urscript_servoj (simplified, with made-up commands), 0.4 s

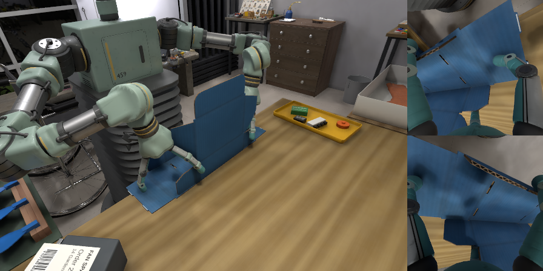R joints 68 40 -65 114 -133 109 130, 456 -121 36, 4 29 -96, 10 95 29, 142, tips 0 -94 139, 84 49 136, -84 48 137. L joints 74 49 -74 111 -120 98 120, 459 181 29, 0 -30 -95, 0 95 -30, 142, tips 0 43 146, 86 -50 137, -86 -50 138. Torso joints 265. Base. Camera 904 -401 485, -61 56 -56, 70 71 -5
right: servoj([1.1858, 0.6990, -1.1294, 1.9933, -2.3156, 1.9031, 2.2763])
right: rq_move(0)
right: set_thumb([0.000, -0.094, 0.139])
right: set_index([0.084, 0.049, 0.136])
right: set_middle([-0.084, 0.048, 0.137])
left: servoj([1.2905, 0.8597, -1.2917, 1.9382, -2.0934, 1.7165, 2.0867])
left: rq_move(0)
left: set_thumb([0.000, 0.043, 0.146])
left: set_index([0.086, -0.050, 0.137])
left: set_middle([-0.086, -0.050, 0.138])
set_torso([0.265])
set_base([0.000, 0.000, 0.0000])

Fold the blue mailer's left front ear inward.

right: servoj([1.1253, 0.7198, -1.0913, 1.9891, -2.2911, 1.8421, 2.2638])
right: set_thumb([0.000, -0.098, 0.136])
right: set_middle([-0.084, 0.049, 0.136])
left: servoj([1.2773, 0.8597, -1.2886, 1.9304, -2.0879, 1.7018, 2.0801])
left: rq_move(78)
left: set_thumb([0.000, 0.043, 0.147])
left: set_index([0.054, -0.030, 0.151])
left: set_middle([-0.054, -0.031, 0.151])
set_base([0.000, 0.000, 0.0002])
